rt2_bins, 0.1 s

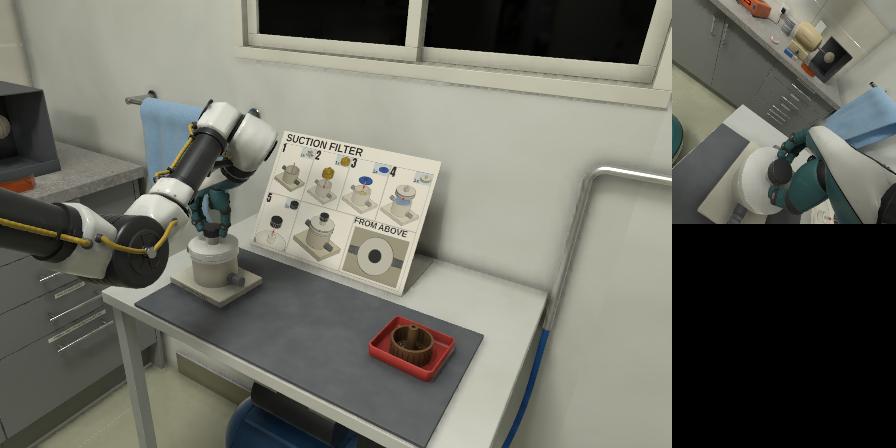R 573 -242 145, 0 0 -100, 34 94 0, 39, tips 15 20 124, 24 74 125, 7 74 125, -10 40 66, -22 39 59. Base. Camera -233 -650 568, 89 17 -42, 21 -98 4

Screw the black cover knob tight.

0 128 128 128 128 128 128 176 128 128 128 128 128 128 128 128 128 128 128 128 128 128 128 128 128 128
